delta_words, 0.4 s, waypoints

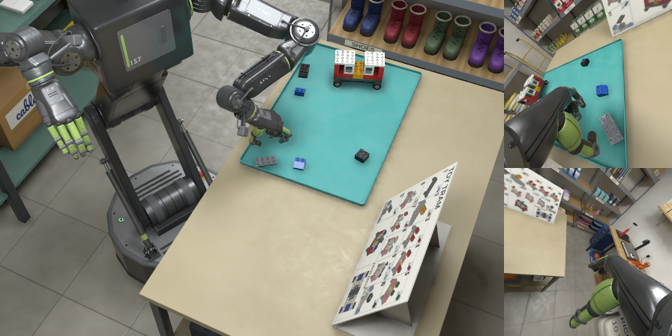R -426 1061 951, 0 100 0, 58 0 -82, 96, tips 15 -12 123, 21 106 124, 4 106 125, -13 107 122, -28 104 102. L 18 1438 1232, 1 100 1, -99 1 -13, 33, tips 15 -14 109, 16 -80 110, 6 -44 74, -10 -40 66, -22 -39 59. Base. Camera 2323, -2 78 62, 100 3 0

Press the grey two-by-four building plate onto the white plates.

R left 1 away 1 tipaway 0t500500500 L left 15 down 37 near 20 ccw 1 open 1t500500500m500500500r500500500l500501500 B500500500
